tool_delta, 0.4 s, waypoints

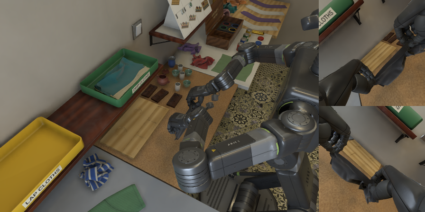R 174 874 843, -8 100 0, -94 -7 33, 0, tips 18 48 120, 18 61 126, 3 54 124, -13 52 122, -28 53 109. L 85 876 695, -3 100 7, 75 7 -66, 0, tips 17 -47 121, 16 -60 126, 4 -54 124, -13 -50 122, -28 -52 110. Base. Camera 1047, 0 72 70, 100 0 0

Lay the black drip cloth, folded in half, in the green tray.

R486543534500500500500t502521488i502477490m501493496r500500500l500501500 L489457534500500500500t503475486i504524490m501508496r500500500l500500500 B500500500
